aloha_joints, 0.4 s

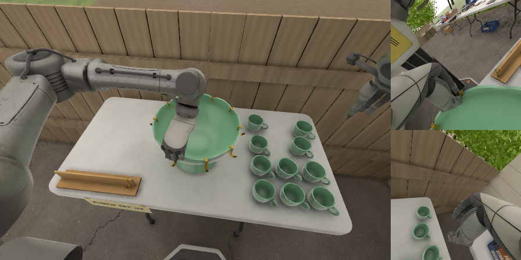R joints 66 86 -59 108 -119 88 -90, 584 -434 347, 2 2 -100, 63 -78 0, 34, tips 14 25 134, 25 76 136, 6 76 136, -11 77 131. L joints 74 43 -72 120 117 -98 -102, 422 106 238, 1 0 -100, 96 -28 1, 1, tips 16 -37 134, 18 -61 135, 7 -49 67, -11 -47 60. Torso joints 774. Base. Head 7 50. Camera 132 7 727, 63 8 -77, 12 -99 0
[1.289, 0.746, -1.258, 2.099, 2.047, -1.713, -1.787, 0.01, 0.016, -0.037, 0.134, 0.018, -0.061, 0.135, 0.007, -0.049, 0.067, -0.011, -0.047, 0.060, 1.149, 1.498, -1.023, 1.890, -2.076, 1.544, -1.575, 0.33, 0.014, 0.025, 0.134, 0.025, 0.076, 0.136, 0.006, 0.076, 0.136, -0.011, 0.077, 0.131, 0.774, 0.000, 0.000, 0.000, 0.119, 0.878]

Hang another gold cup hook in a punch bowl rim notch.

[1.274, 0.738, -1.268, 2.094, 2.025, -1.708, -1.793, 0.00, 0.017, -0.048, 0.130, 0.019, -0.050, 0.131, 0.007, -0.049, 0.067, -0.011, -0.047, 0.060, 1.148, 1.498, -1.023, 1.890, -2.076, 1.544, -1.575, 0.33, 0.015, 0.025, 0.134, 0.025, 0.076, 0.135, 0.006, 0.076, 0.136, -0.011, 0.077, 0.131, 0.774, 0.000, 0.000, 0.000, 0.118, 0.878]
